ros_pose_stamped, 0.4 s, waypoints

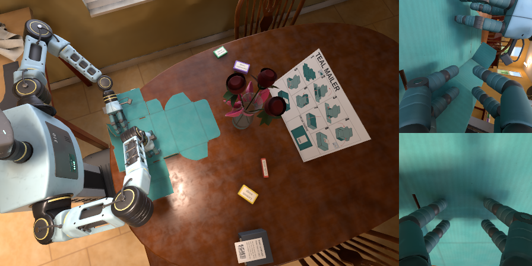R 393 -12 766, 20 0 -98, -1 100 0, 51, tips 19 -33 131, 19 34 131, -19 33 131, -19 -33 131. L 282 100 804, 0 -93 -38, 0 -38 93, 19, tips 19 18 131, 19 -17 131, -19 -17 131, -19 18 131. Base. Camera 511 -299 1825, 10 25 -96, 94 -34 1
right_pose: {position: {x: 0.3935, y: -0.0118, z: 0.7664}, orientation: {x: -0.007, y: 0.995, z: 0.001, w: 0.098}}
right_gripper: {position: 0.0506}
right_thumb: {thumb_x: 0.0189, thumb_y: -0.0332, thumb_z: 0.1309}
right_index: {index_x: 0.0186, index_y: 0.0336, index_z: 0.1310}
right_middle: {middle_x: -0.0186, middle_y: 0.0327, middle_z: 0.1313}
right_ring: {ring_x: -0.0186, ring_y: -0.0327, ring_z: 0.1308}
left_pose: {position: {x: 0.2817, y: 0.1005, z: 0.8038}, orientation: {x: 0.829, y: 0.002, z: 0.002, w: 0.559}}
left_gripper: {position: 0.0186}
left_thumb: {thumb_x: 0.0186, thumb_y: 0.0177, thumb_z: 0.1310}
left_index: {index_x: 0.0186, index_y: -0.0171, index_z: 0.1310}
left_middle: {middle_x: -0.0186, middle_y: -0.0174, middle_z: 0.1307}
left_ring: {ring_x: -0.0186, ring_y: 0.0179, ring_z: 0.1313}
base: {forward: 0.0000, left: 0.0000, turn_left: 0.000}

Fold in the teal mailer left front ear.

right_pose: {position: {x: 0.4079, y: -0.0129, z: 0.7728}, orientation: {x: -0.003, y: 0.994, z: -0.002, w: 0.106}}
right_gripper: {position: 0.0509}
right_thumb: {thumb_x: 0.0201, thumb_y: -0.0313, thumb_z: 0.1320}
right_index: {index_x: 0.0186, index_y: 0.0366, index_z: 0.1317}
right_middle: {middle_x: -0.0186, middle_y: 0.0328, middle_z: 0.1313}
right_ring: {ring_x: -0.0186, ring_y: -0.0328, ring_z: 0.1308}
left_pose: {position: {x: 0.3036, y: 0.1683, z: 0.7983}, orientation: {x: 0.829, y: 0.003, z: 0.002, w: 0.560}}
left_gripper: {position: 0.0189}
left_thumb: {thumb_x: 0.0188, thumb_y: 0.0177, thumb_z: 0.1315}
left_index: {index_x: 0.0186, index_y: -0.0178, index_z: 0.1312}
left_middle: {middle_x: -0.0186, middle_y: -0.0207, middle_z: 0.1319}
base: {forward: 0.0008, left: 0.0002, turn_left: 0.000}
